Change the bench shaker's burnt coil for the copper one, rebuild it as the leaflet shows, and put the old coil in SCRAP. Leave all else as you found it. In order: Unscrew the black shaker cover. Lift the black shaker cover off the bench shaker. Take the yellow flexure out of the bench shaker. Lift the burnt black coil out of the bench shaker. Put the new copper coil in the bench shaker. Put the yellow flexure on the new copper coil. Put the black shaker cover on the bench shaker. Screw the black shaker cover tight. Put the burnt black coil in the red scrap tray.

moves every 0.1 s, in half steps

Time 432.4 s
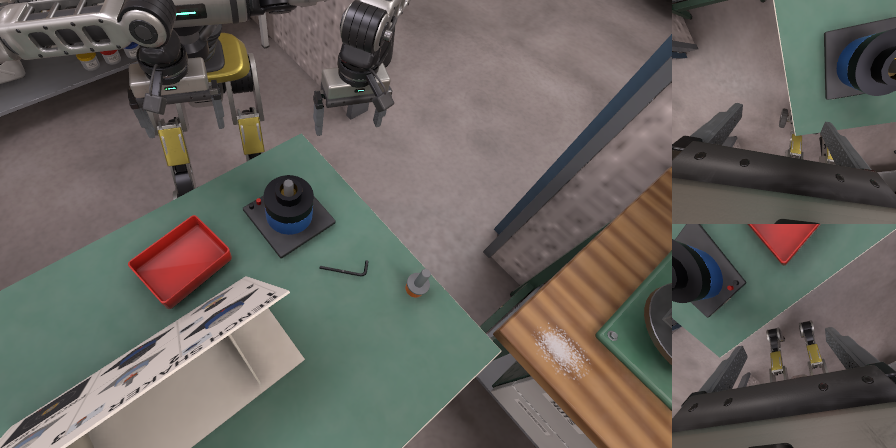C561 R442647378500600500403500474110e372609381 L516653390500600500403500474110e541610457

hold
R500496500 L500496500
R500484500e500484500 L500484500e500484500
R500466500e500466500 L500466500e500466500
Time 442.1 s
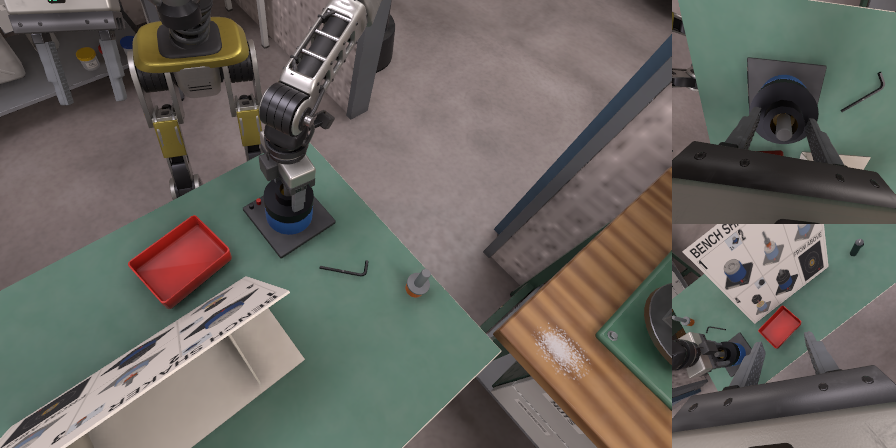C561 R426607352512582444402500479056e350580387 L489665357500600500544500410063e518594421

L500500500500614500500e506512499
L500500500500618500500
L500500500500618500500
L502500500500618500500e504510500
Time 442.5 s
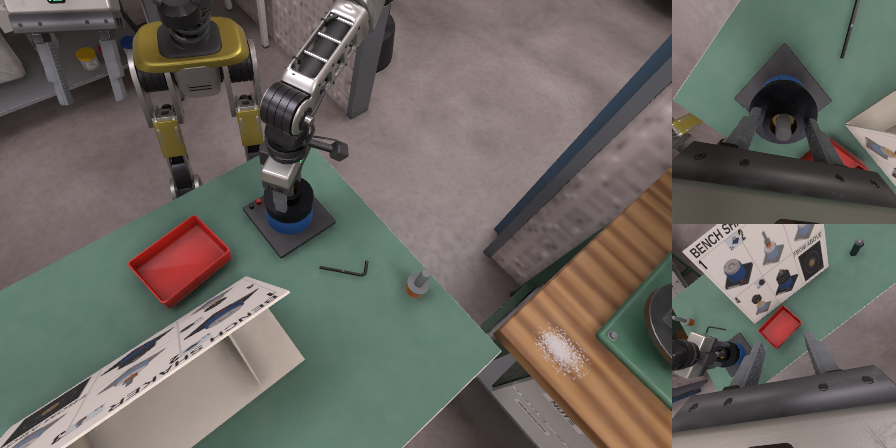C561 R426607352512582444402500479056e350580387 L489665357500600499459500409063e520598421

L500500500502618500500
L500500500500618500500
L500500500500618500500e504510500
L500500502500618500500
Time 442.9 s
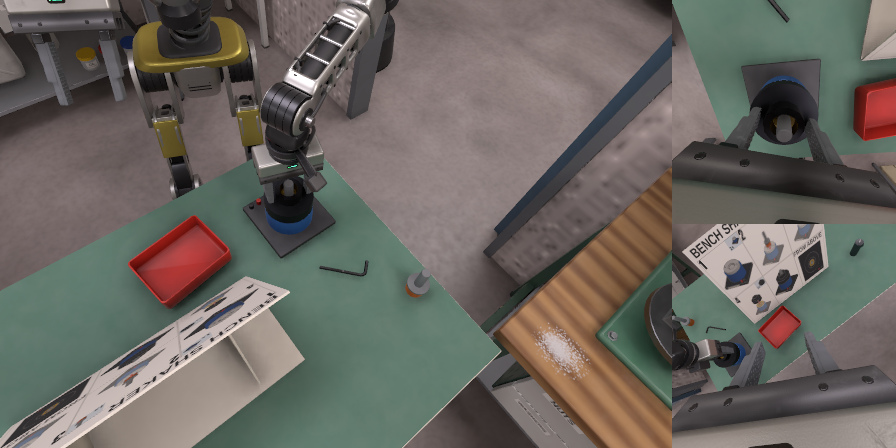C561 R426607352512582444402500479056e350580387 L489665357500600500403500476063e521600421

L500500500500618500500
L500502500500618500500e502508500
L500500500500616500500
L500500500500618500500
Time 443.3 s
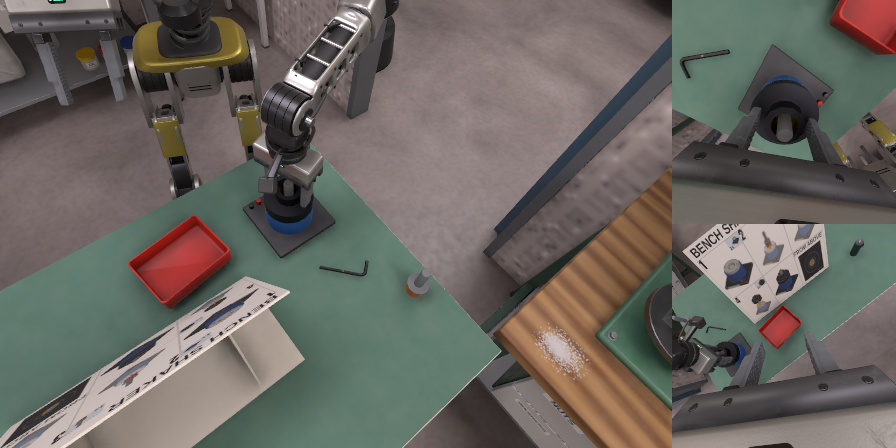C561 R426607352512582444402500479056e350580387 L489665357500600500420500560063e521602421

L500500500500618500500e502508500
L500500500500618500500
L500500500500618500500e500506498
L500500500500618500500
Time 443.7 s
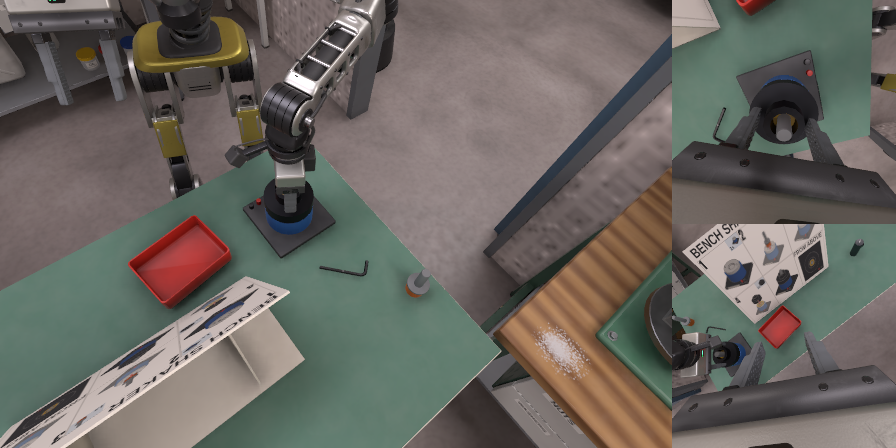C561 R426607352512582444402500479056e350580387 L489665357500600500498500600063e522604421

L500500500500618500500e500506498
L500500500500614500500
L500500500498592500500
L500500500498566500460e502500502
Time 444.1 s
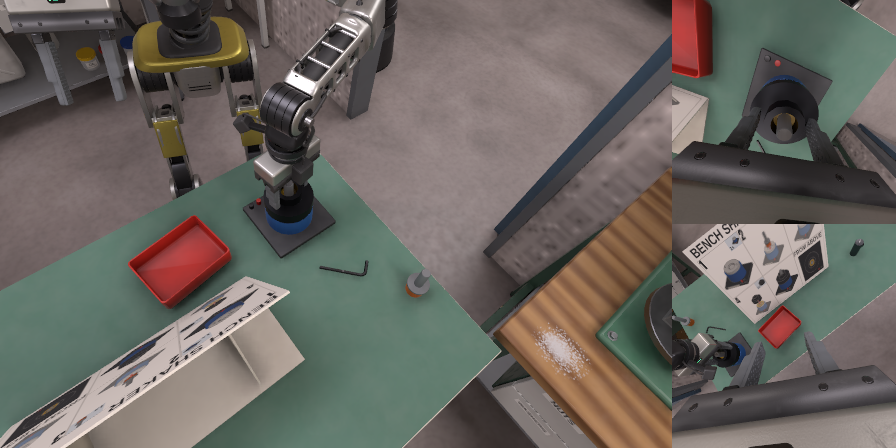C561 R426607352512582444402500479056e350580387 L489665357500600500571500570063e522606421

L500500500500536500460
L500500500500512500460
L500500500500502500490
L500500500500492500490
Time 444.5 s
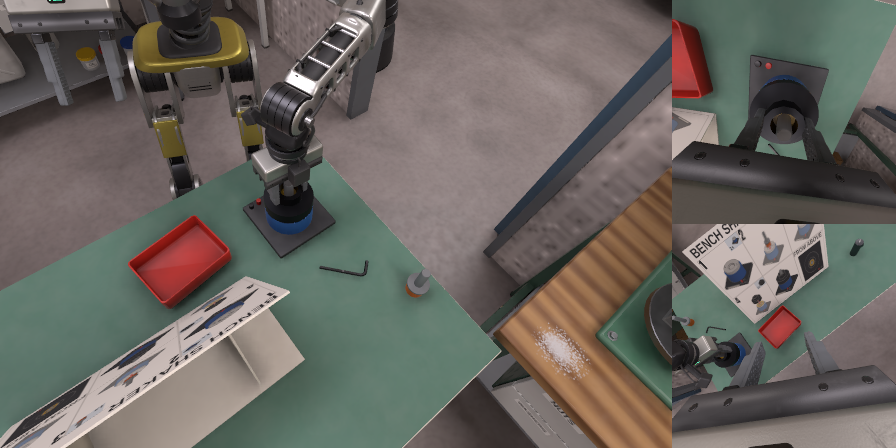C561 R426607352512582444402500479056e350580387 L489665357500600500582500557050e522606421

L500500500500452500490
L500500500500410500500
L500500500500390500500e498490500
L500500500500388500500
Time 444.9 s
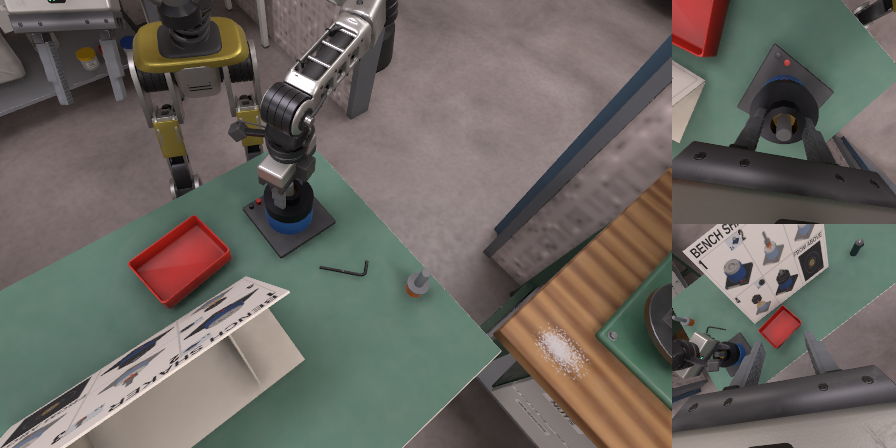C561 R426607352512582444402499479056e350580387 L489665357500600500538500592050e522605421

L500500500500388500500
L500500500500386500500e496488498
L500500500500386500500
L500500500500388500500
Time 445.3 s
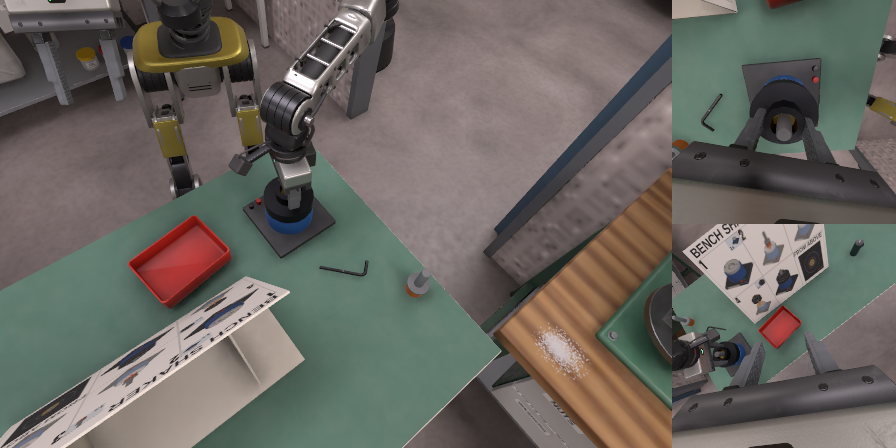C561 R426607352512582444402500479056e350580387 L489665357500600500455500589050e522603421

L500500498500388500500e496492498
L500500498500388500500
L500500498500388500500e496488500
L500500498500386500500
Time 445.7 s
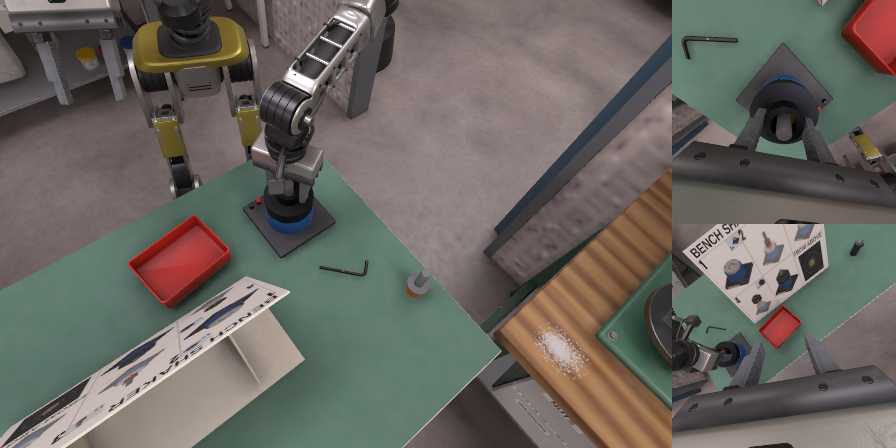C561 R426607352512582444402499479056e350580387 L489665357500600500403500525050e521601421

L500500498500386500500
L502500498500388500500e496490500
L502500498500388500500
L502500498500386500500e494486501
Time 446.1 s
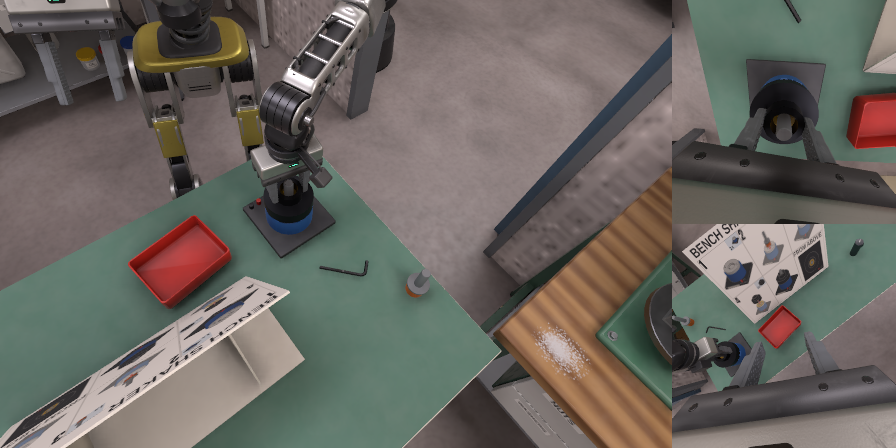C561 R426607352512582444402500479056e350580387 L489665357500600500418500443050e520599421

L502500498500386500500
L502500498500388500500
L502500498500388500500e494486501
L502500498500386500500
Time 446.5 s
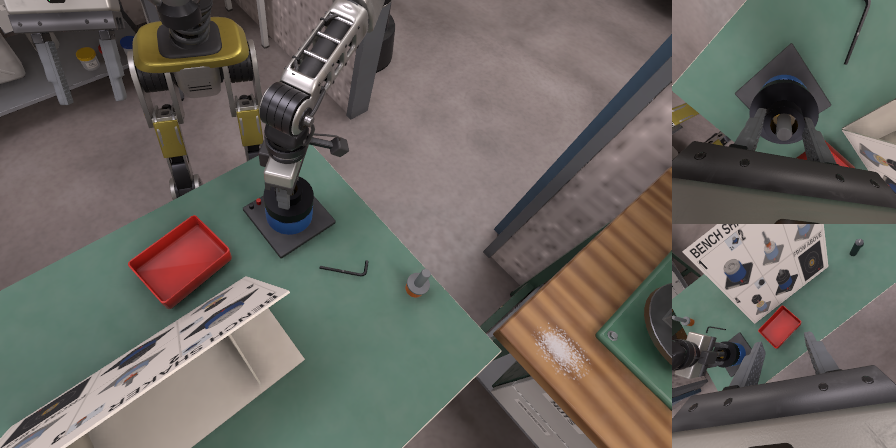C561 R426607352511582444402500479056e350580387 L489665357500600500489500401050e519596421

L502500500500386500500
L502500500500396500500e494484501
L502500500500436500500
L502500500500476500500
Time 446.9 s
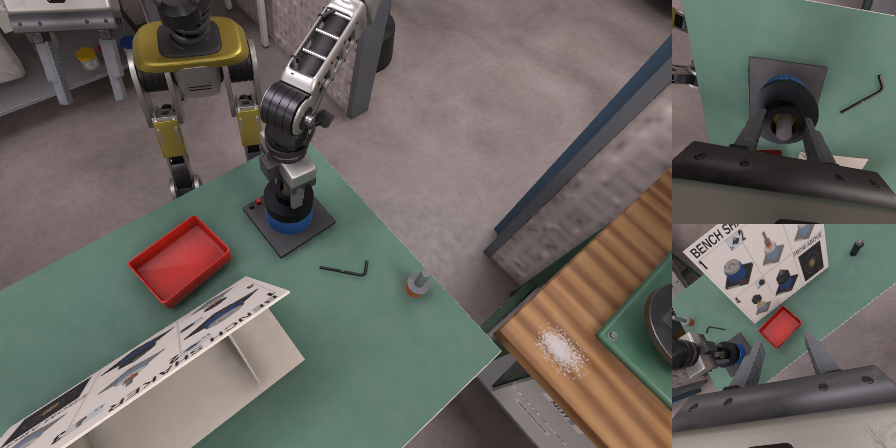C561 R426607352512582444402500479056e350579387 L489665357500600500556500417050e518593421

hold
hold
L502500500500500500513
hold
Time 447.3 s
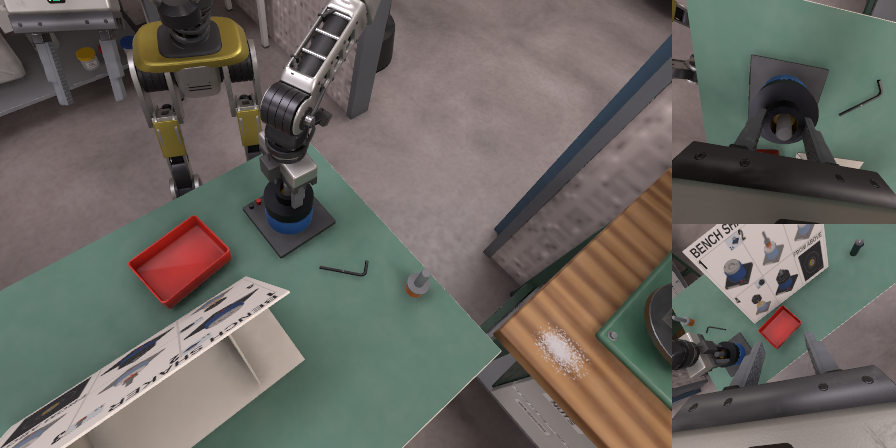C561 R426607352512582444402500479056e350580387 L489665357500600500558500419050e518593421

hold
hold
L498500500500510500500
L498500500500550500500
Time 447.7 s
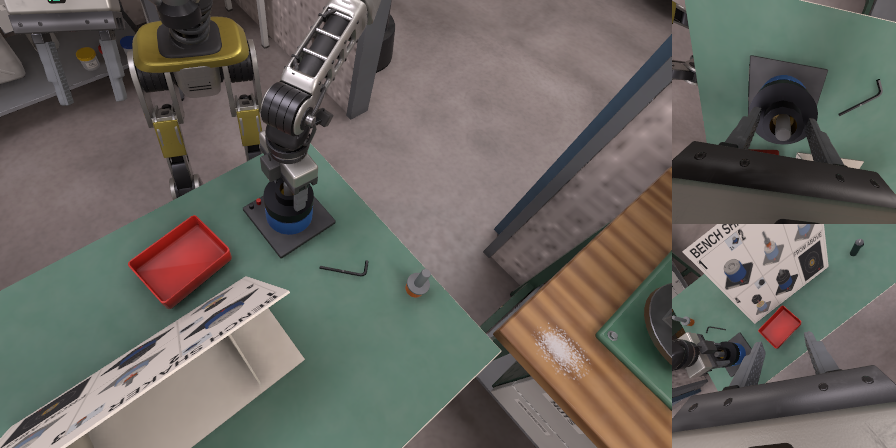C561 R426607352512582444402500479056e350580387 L489665357500600500556500417063e518594421

L500500500500594500500
L500500500500614500500e506514499
L500500500500618500500
L500500500500618500500e504510500
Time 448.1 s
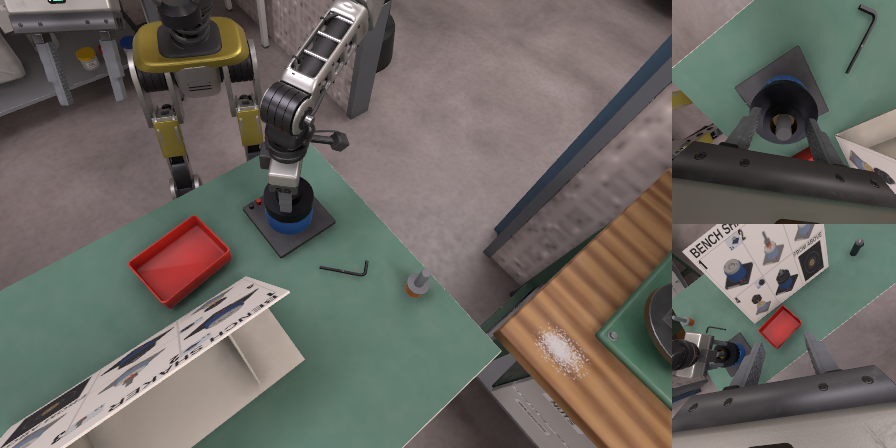C561 R426607352512582444402500479056e350580387 L489665357500600500480500402063e519597421

L502500500500618500500
L500500500500618500500
L500502500500618500500e504510500
L500500500500618500500
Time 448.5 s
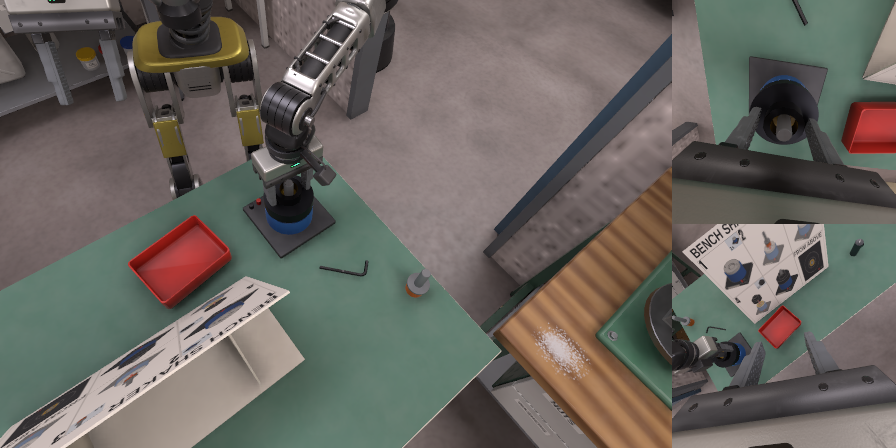C561 R426607352512582444402500479056e350580387 L489665357500600500411500455063e521599421

L500498500500618500500
L500502500500618500500e502508500
L500500500500616500500
L500500500500616500500
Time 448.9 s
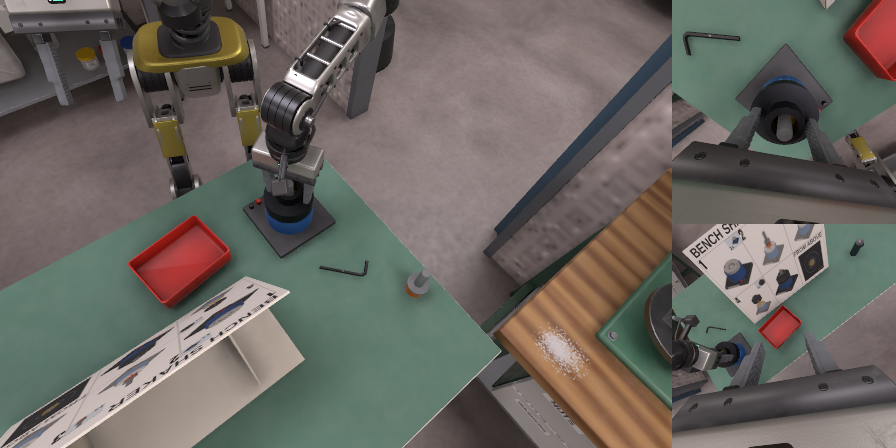C561 R426607352511582444402500479056e350580387 L489665357500600500409500541063e521601421

L500500500500618500500e502508500
L500500500500618500500
L500498500500618500500
L500500500500618500500e500506498
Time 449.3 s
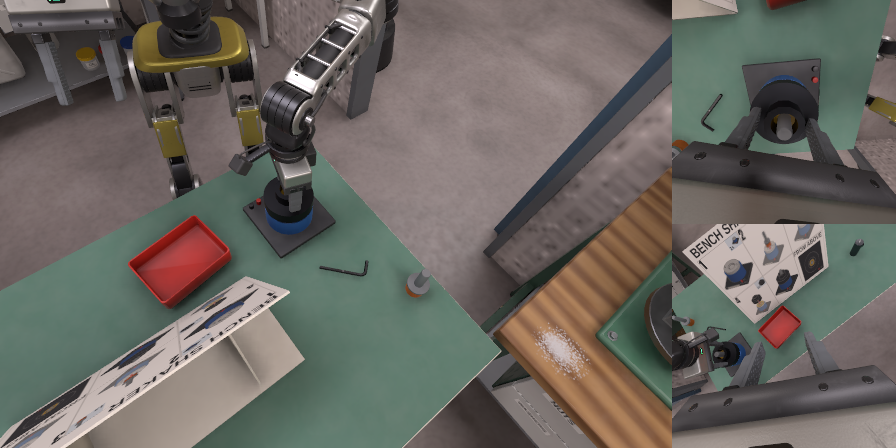C561 R426607352512582444402500479056e350580387 L489665357500600500475500597063e522604421

L500502500500618500500
L500500500500618500500
L500500500500614500500e502506502
L500500500498594500500
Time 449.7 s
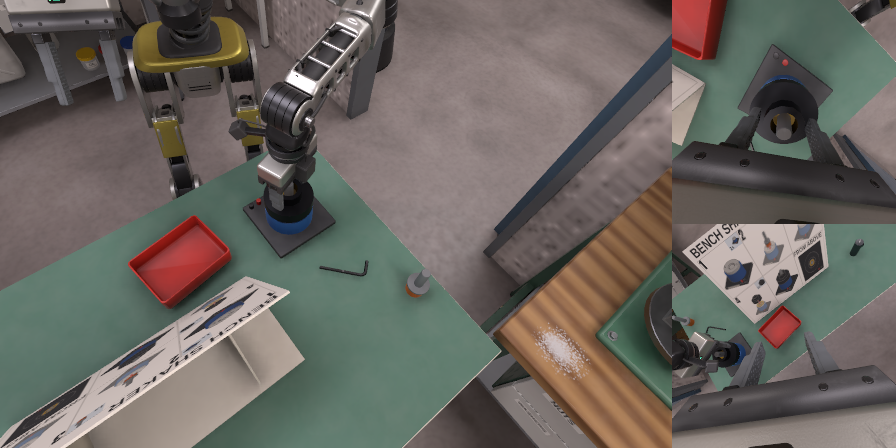C561 R426607352511582444402500479056e350580387 L489665357500600500559500580063e522605421

L500500500498568500460
L500500500500536500460
L500500500502510500460
L500500500500500500490
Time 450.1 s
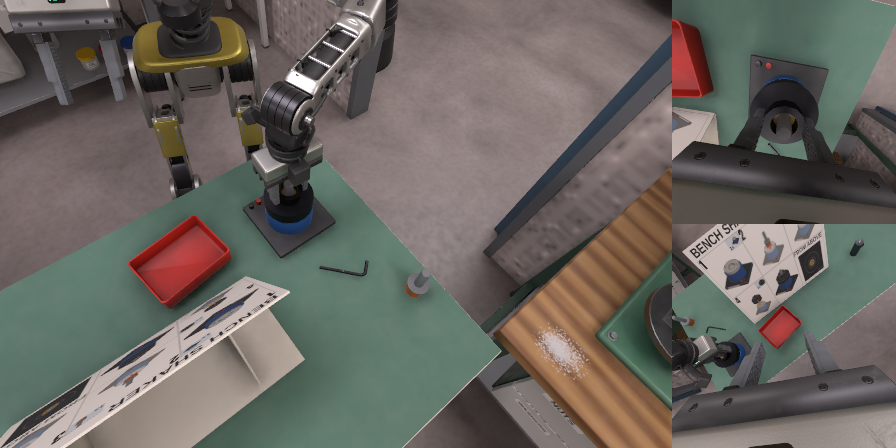C561 R426607352512582444402500479056e350580387 L489665357500600500582500558051e522606421

L500500500500492500490
L500500500500452500490e498490500
L500500500500410500500
L500500500500392500500
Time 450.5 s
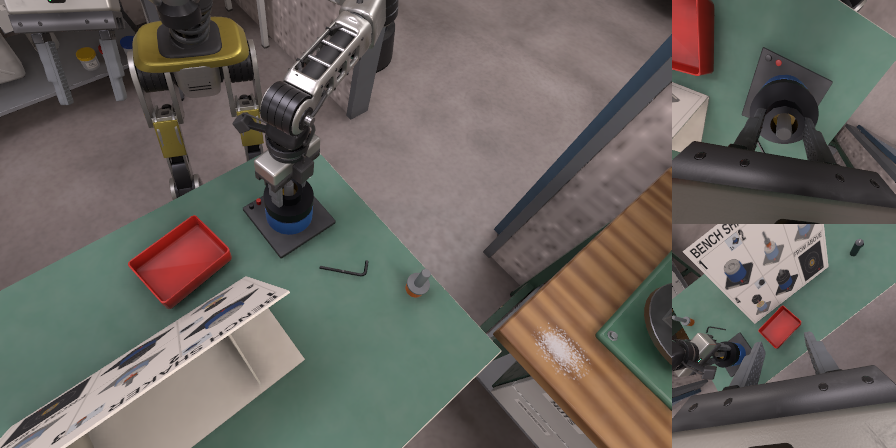C561 R426607352512582444402500479056e350580387 L489665357500600500557500582051e522605421

L500500500500388500500e496492496
L500500500500386500500
L500500500502386500500
L500500500502388500500e496492498
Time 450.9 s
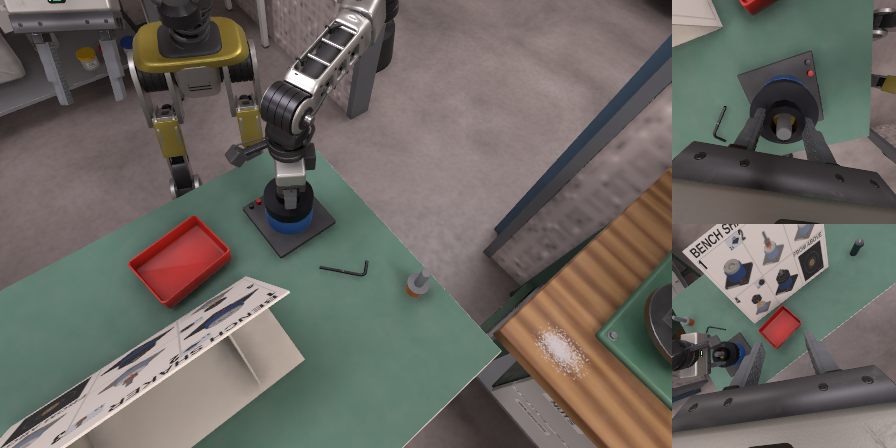C561 R426607352511582444402500479056e350580387 L489665357500600500475500597051e522604421

L500500500500388500500
L500500498500388500500e494488497
L500500498500388500500
L500500498500386500500
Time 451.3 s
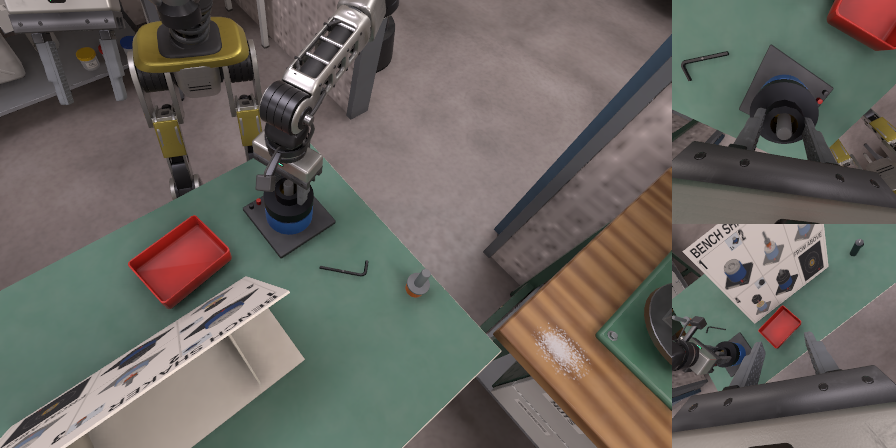C561 R426607352512582444402499479056e350580387 L489665357500600500411500545051e521602421

L500500498500386500500e496488500
L500500498500388500500
L502500498500388500500
L502500498500386500500e496490500
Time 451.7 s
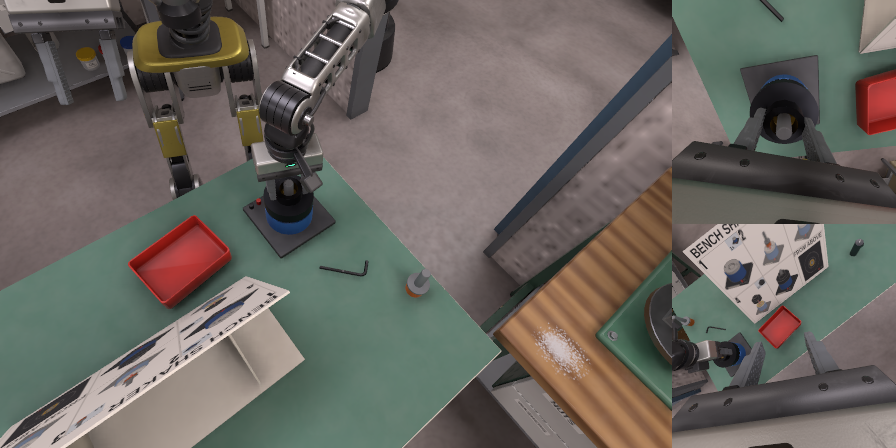C561 R426607352512582444402500479056e350580387 L489665357500600500408500462051e521600421

L502500498500386500500
L502500498500388500500e494486501
L502500498500388500500
L502500498500386500500
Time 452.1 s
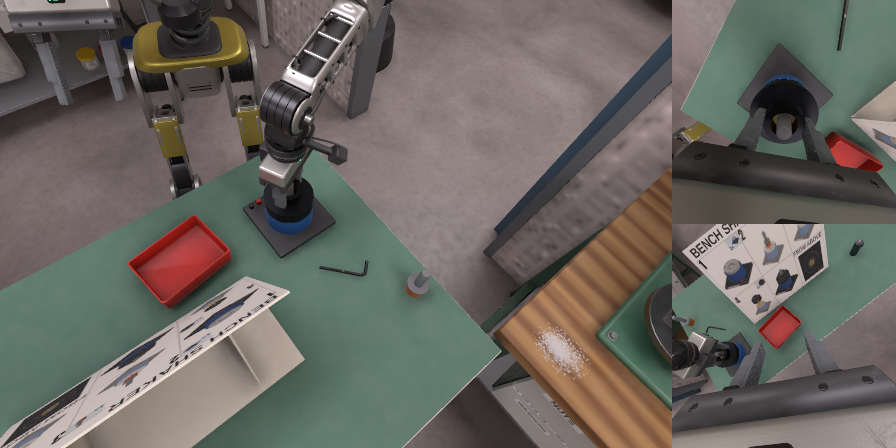C561 R426607352512582444402500479056e350580387 L489664357500600500469500405051e519597421

L502500498500386500500e494484501
L502500500500388500500
L502500500500396500500
L502500500500434500500
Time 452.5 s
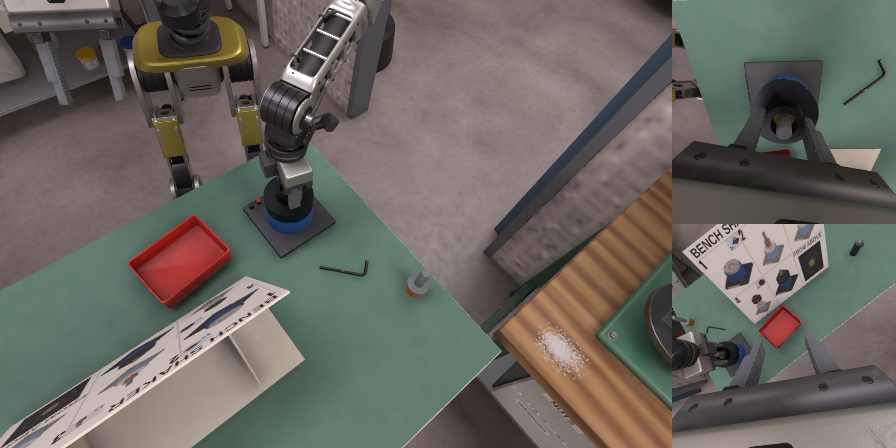C561 R426607352512582444402500479056e350580387 L489664357500600500549500413051e518594421

hold
hold
hold
L502500500500500500512
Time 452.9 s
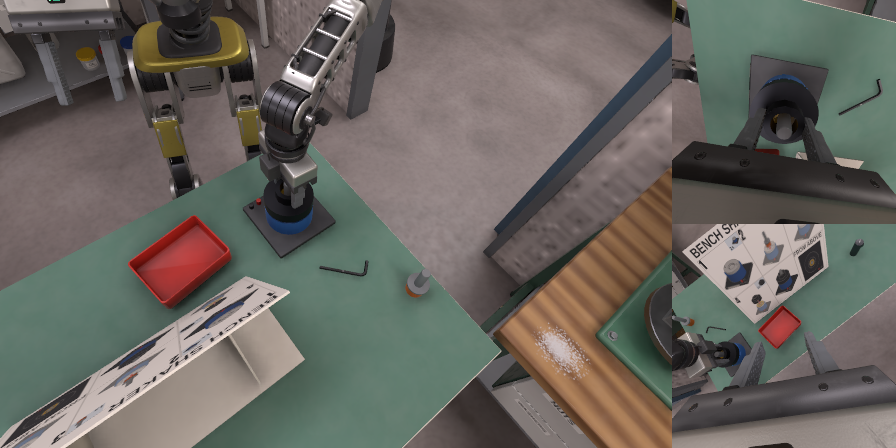C561 R426607352512582444402500479056e350580387 L489664357500600500558500418051e518594421

hold
hold
hold
L498500500500526500500e498498500
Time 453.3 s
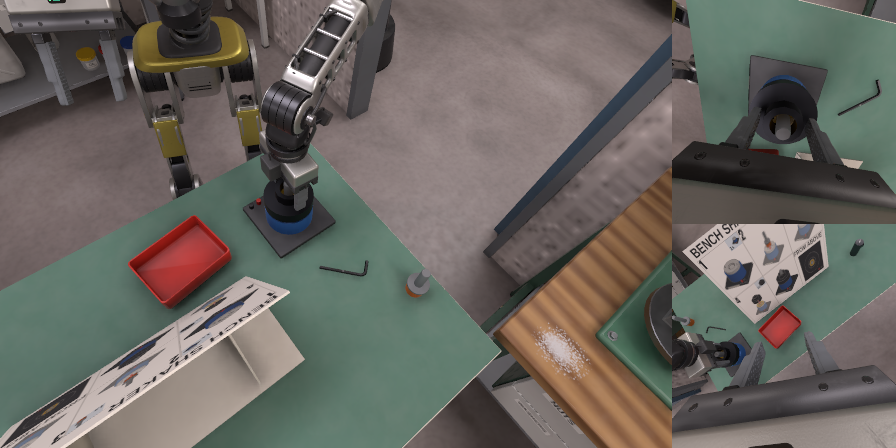C561 R426607352512582444402500479056e350580387 L489664357500600500556500417063e518594421

L500500500500574500500
L500500500500608500500
L500502500500616500500e506512499
L500500500500618500500
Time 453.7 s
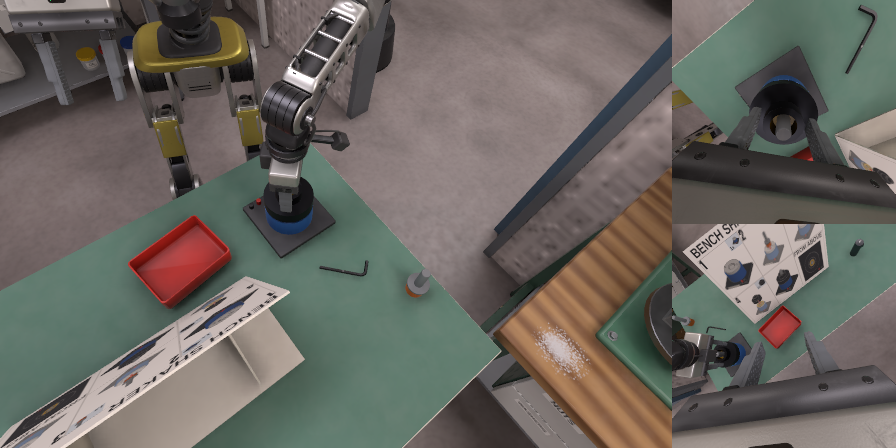C561 R426607352512582444402500479056e350580387 L489664357500600500480500402063e519596421

L500500500500618500500
L500500500500618500500e504512500
L500500500500618500500
L500500500500618500500e502508500
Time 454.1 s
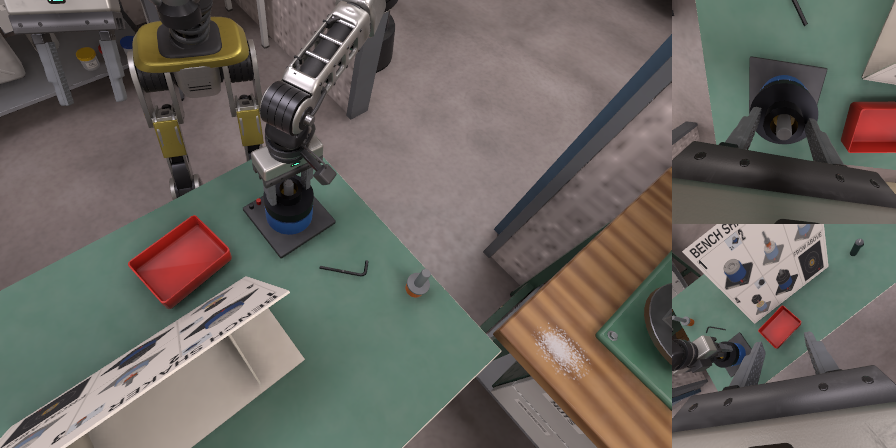C561 R426607352512582444402500479056e350580387 L489664357500600500411500454063e521599421

L500502500500618500500
L500500500500618500500
L500500500500618500500e502506500
L500500500500618500500
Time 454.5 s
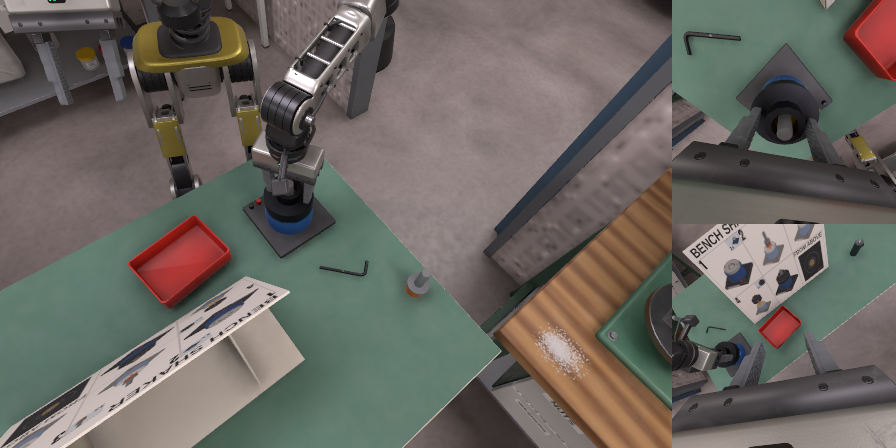C561 R426607352512582444402500479056e350580387 L489664357500600500409500541063e521601421

L498500500500618500500
L500500500500616500500e502508500
L502500500500616500500
L500500500500618500500
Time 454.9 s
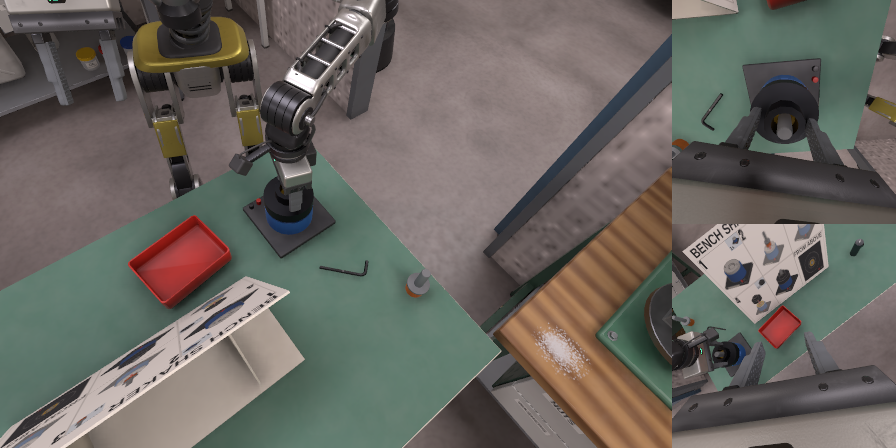C561 R426607352512582444402500479056e350580387 L489664357500600500475500597063e522603421

L500500500500618500500e502504502
L500500500500618500500
L500500500500618500500
L500502500500604500500e500502500
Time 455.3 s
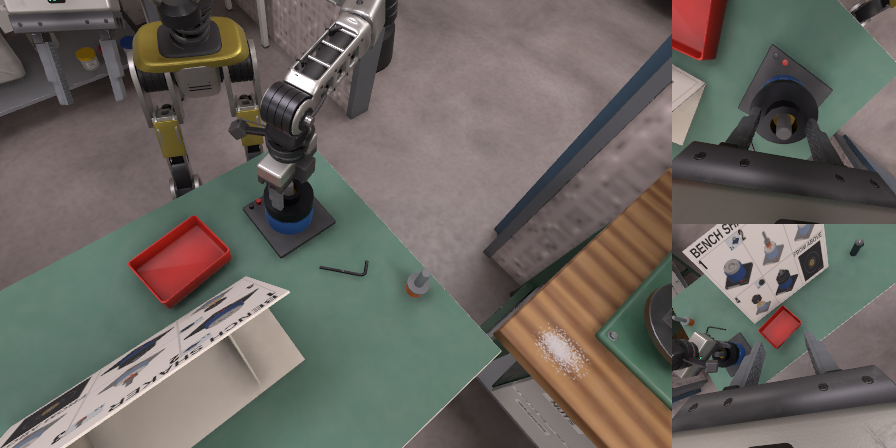C561 R426607352512582444402500479056e350580387 L489665357500600500559500581063e522605421

L500500500500582500500
L498500500500552500460
L500500500500522500460
L500500500500504500460
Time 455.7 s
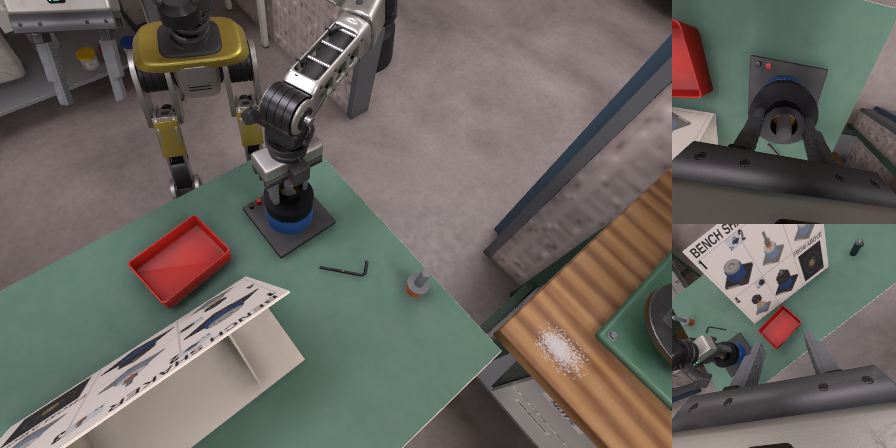C561 R426607352512582444402500479056e350580387 L489664357500600500582500558051e522605421

L500500500500500500490
L500500500500474500490
L500500500500428500490
L500500500500398500500e500492502
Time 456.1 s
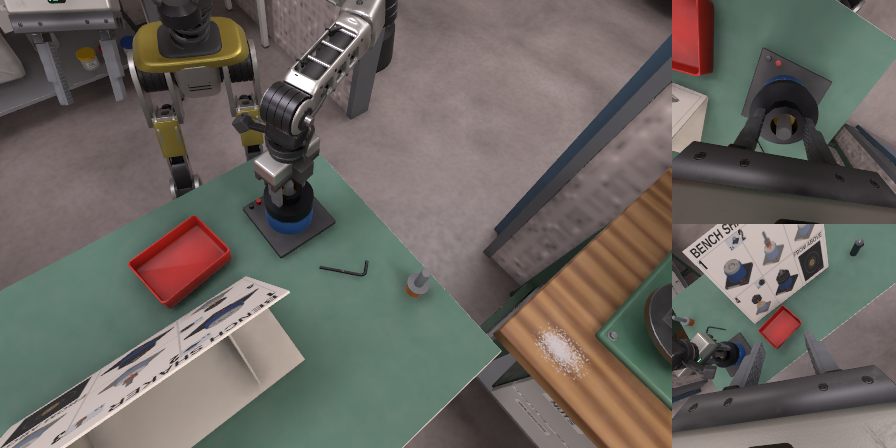C561 R426607352512582444402500479056e350580387 L489664357500600500556500583051e522606421

L500500500500388500500
L500500500500386500500
L500500500500388498500e498490502
L500500500500388498500
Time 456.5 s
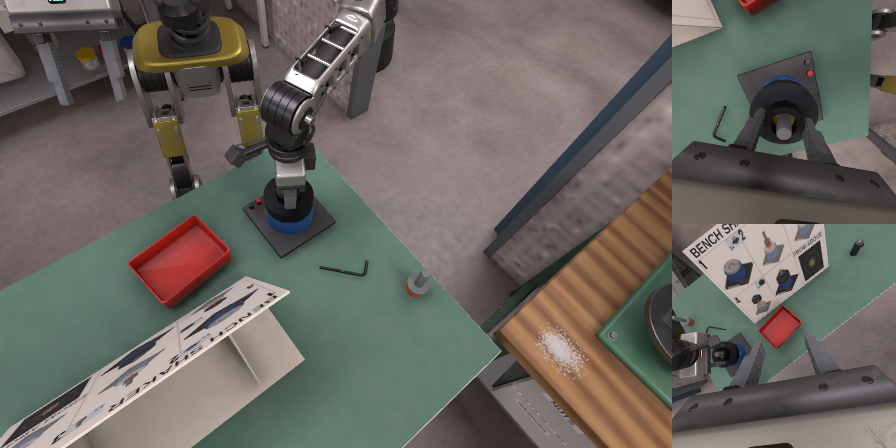C561 R426607352511582444402499479056e350580387 L489664357500600500475500597051e522604421

L500500500500388500500
L500500500500386500500e496488498
L500500500500386500500
L500500498500388500500
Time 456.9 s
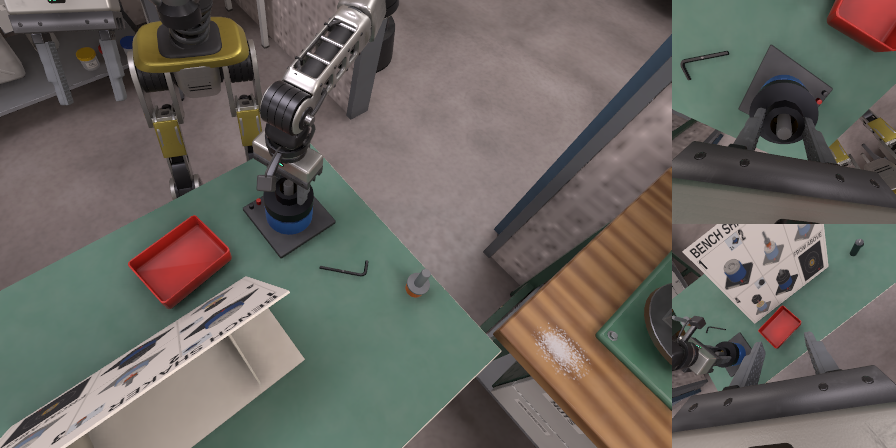C561 R426607352512582444402500479056e350580387 L489664357500600500410500544051e521602421

L500500498500388500500e496488500
L502500500500386498500
L502500500500386498500
L502500500500388500500e496488498
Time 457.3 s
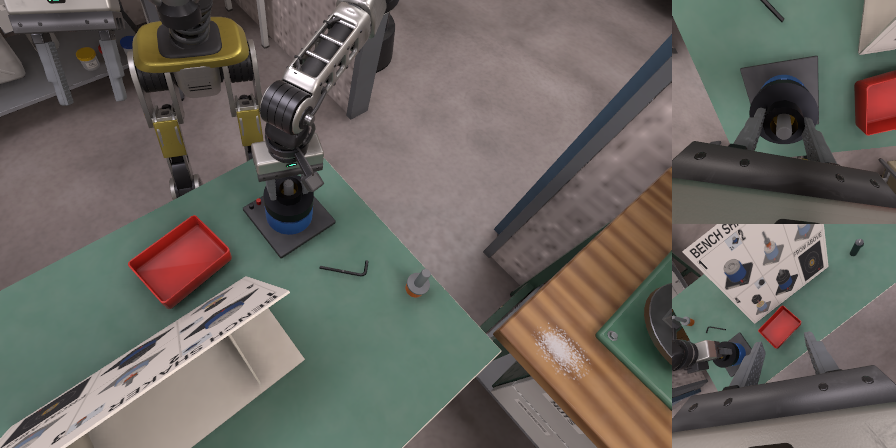C561 R426607352511582444402500479056e350580387 L489664357500600500408500461051e521600421

L502498498500388500500
L502498498500386500500
L502496500500386500500e494486499
L502496500502388500500
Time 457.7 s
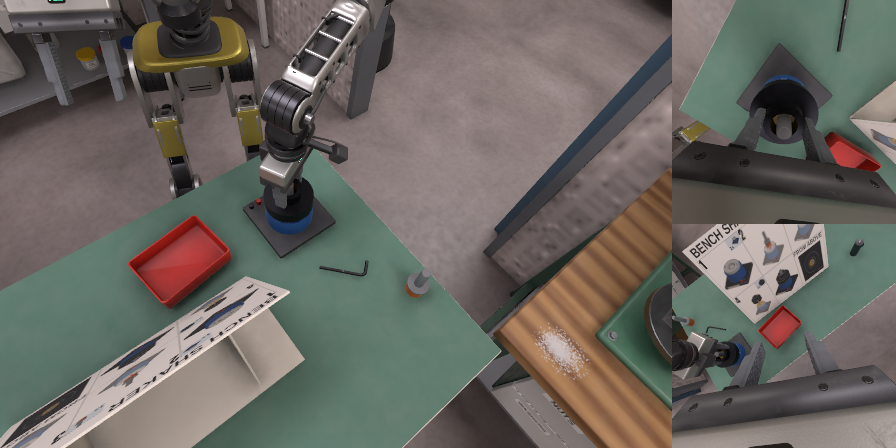C561 R426607352512582444402500479056e350580387 L489664357500600500469500405051e520597421

L502494500502388500500
L502494500502412500500e492486499
L502494500502458500500
hold
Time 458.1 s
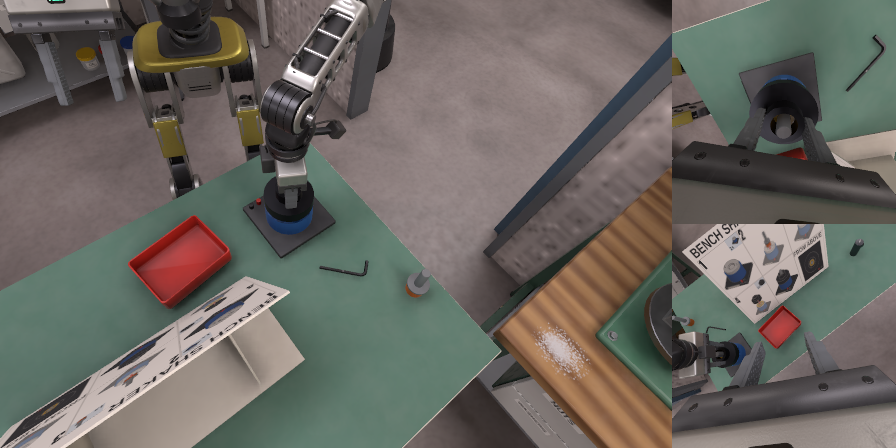C561 R426607352512582444402500479056e350580387 L489664357500600501520501402051e519595421

hold
L500478500
L498458500
L498436500
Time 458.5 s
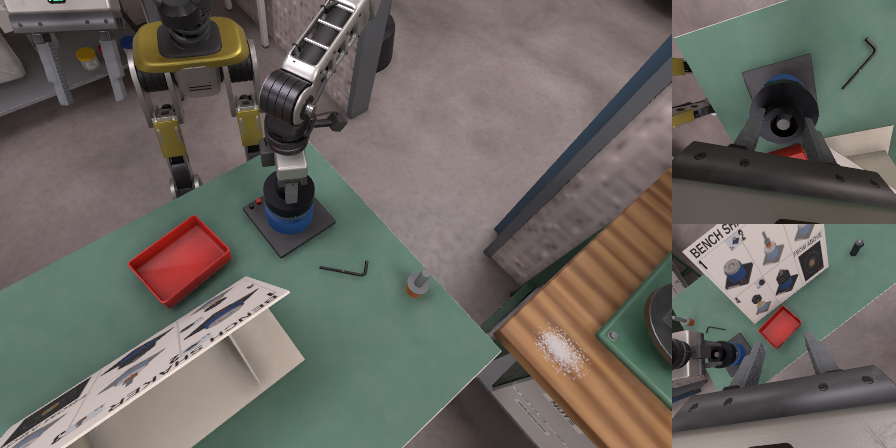C561 R426607352512582444402500479056e350580387 L489658357500600500519500402051e519593422

L500424502
L499418514
L501426532e511460531
L502460564e533466549
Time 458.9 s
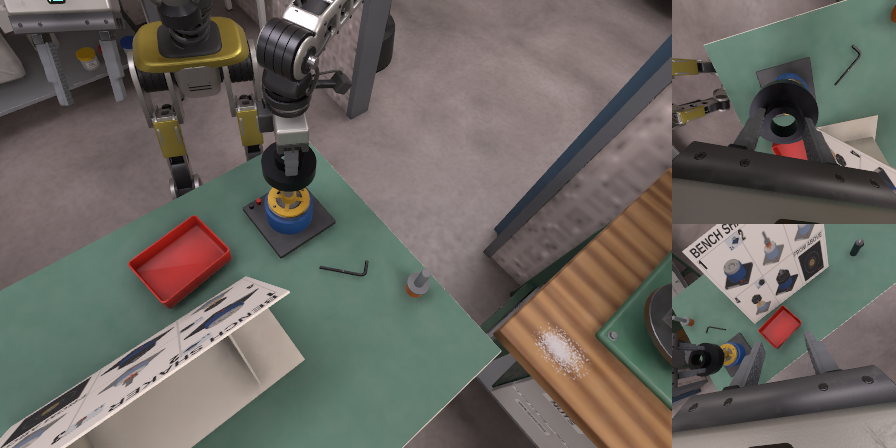C561 R426607352512582444402500479056e350580387 L489642362500600500519500402051e519586426

L503498590e552482563
L501526600e556496565
L501540596
L502556588
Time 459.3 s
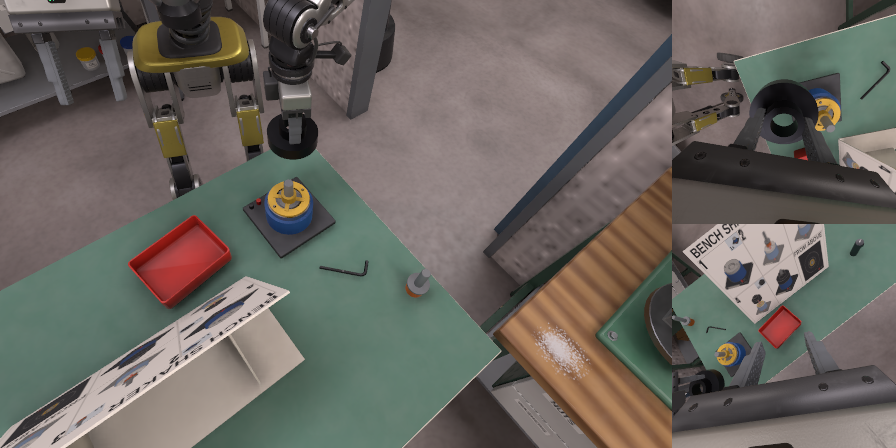C561 R426607352512582444402500479056e350580387 L489648383500600500519500402051e531584440

L501570578
L500578562
L500582544500500500500e517526510
L500580524
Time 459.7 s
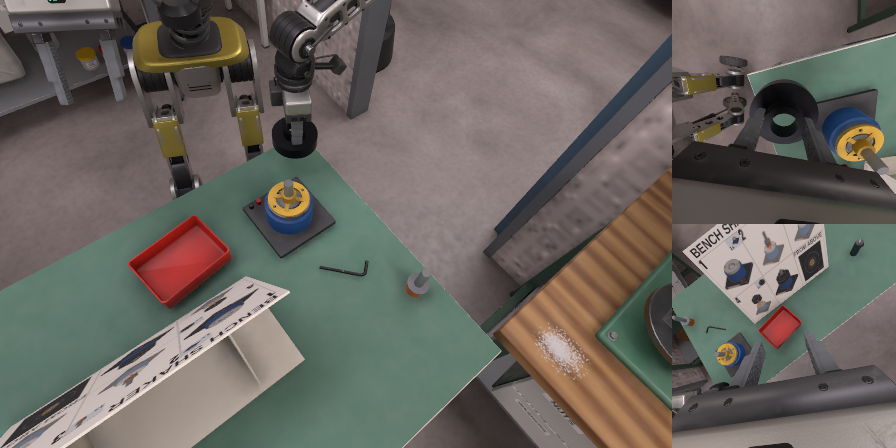C561 R426607352512582444402500479056e350580387 L490666395500600500519500402051e537590446

L499570510
L500558504
L500548502
L500536500
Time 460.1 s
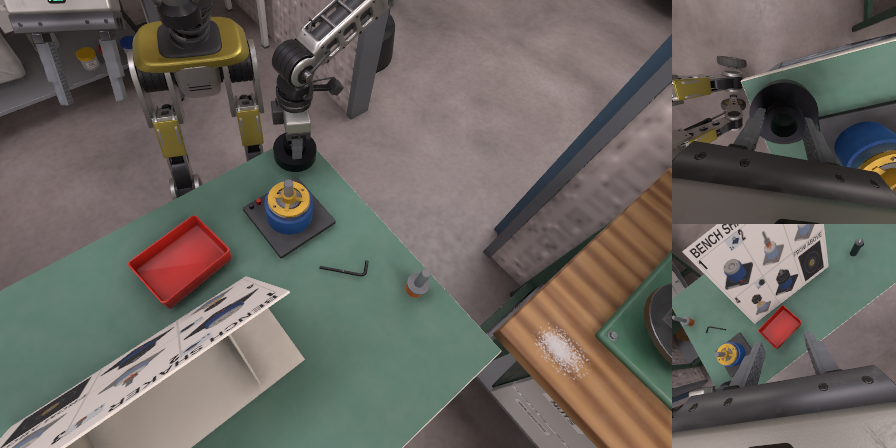C561 R426607352511582444402500479056e350580387 L490678396500600500519500402051e538596443

L500524500500500500529
L500512500
hold
hold
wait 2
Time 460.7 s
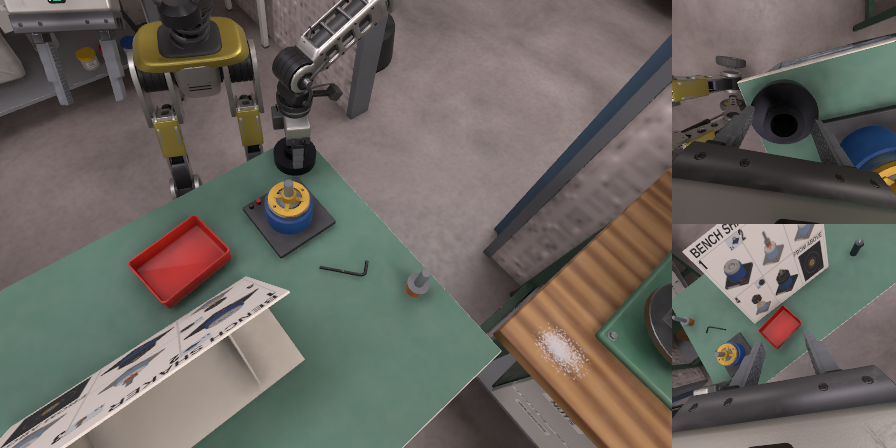C561 R426607352512582444402500479056e350580387 L490681396500600500519500402080e538597442

L500476500
L500448498e499474514
L499426492e498464516
L500414482500500500478e493464511
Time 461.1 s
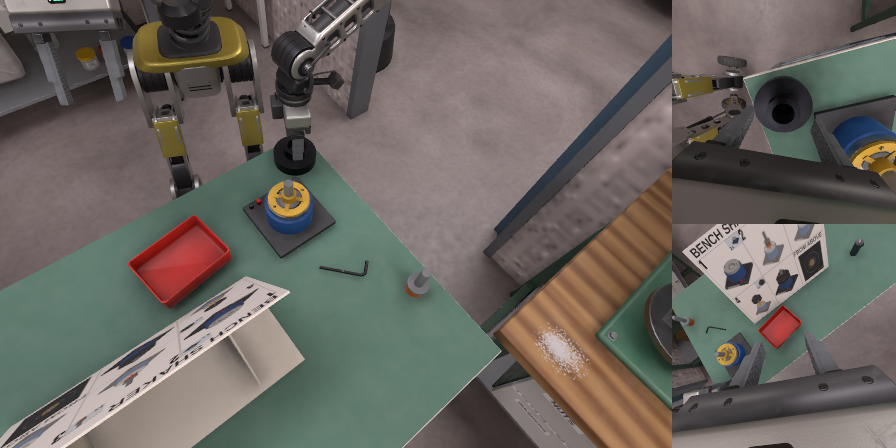C561 R426607352511582444402500479056e350580387 L490671395500600500519500402080e538593444

L500412462
L499420442
L497434426
L498448414
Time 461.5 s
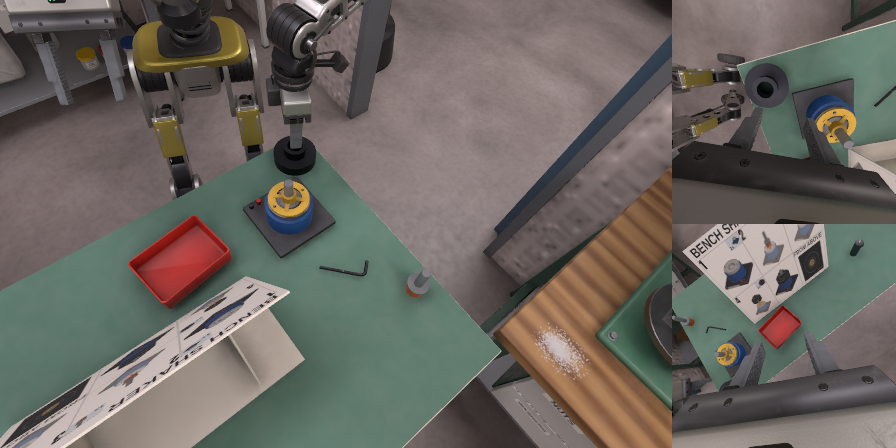C561 R426607352511582444402499479056e350580387 L489653384500600500519500402058e533587440

L497466406
L499482406e446500439
L498498416e451506446
L499512430e459516454
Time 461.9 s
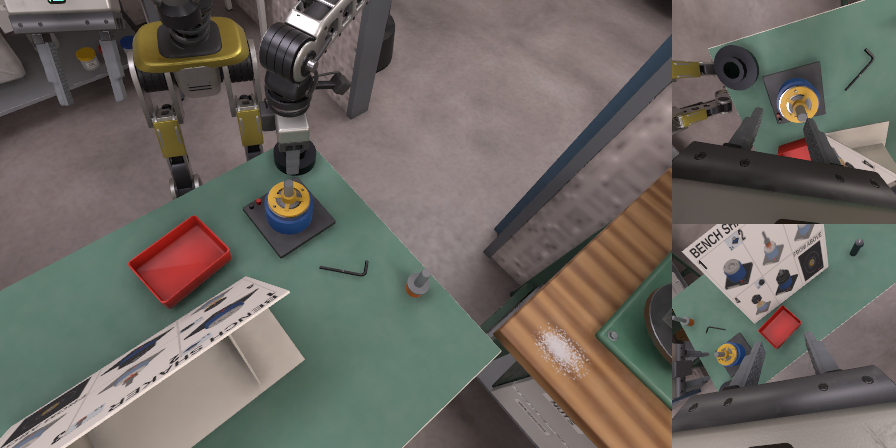C561 R426607352511582444402499479056e350580387 L489648364500600501519501402058e522587427

L500524456
L502528476
L501518490
hold
